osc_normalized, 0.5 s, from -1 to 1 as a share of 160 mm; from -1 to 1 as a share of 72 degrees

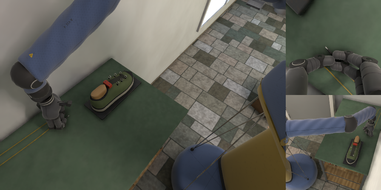R 942 -124 2, 0 1 -100, -11 99 1, 0, tips 0 -8 157, 15 7 158, -15 3 158. Base. Camera 585 218 792, -2 -54 -84, -100 -4 5

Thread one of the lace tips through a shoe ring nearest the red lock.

[-0.001, 0.002, 0.120, 0.000, 0.000, 0.000, 1.00, 0.000, -0.002, 0.003, 0.000, -0.006, 0.004, 0.000, 0.002, 0.003, 0.000, 0.000, 0.000]
